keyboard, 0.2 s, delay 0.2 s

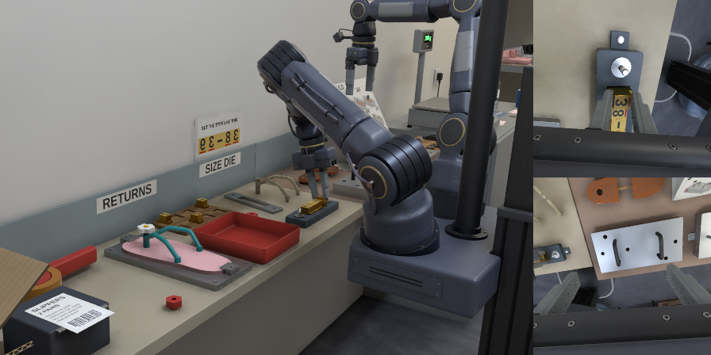R 281 250 1867, 0 100 0, 59 0 81, 110. L 162 501 1628, 22 97 -13, 83 -25 -50, 23. Camera 1351, 1 27 96, 100 -4 0

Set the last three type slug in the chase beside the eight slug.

L> f1 x22
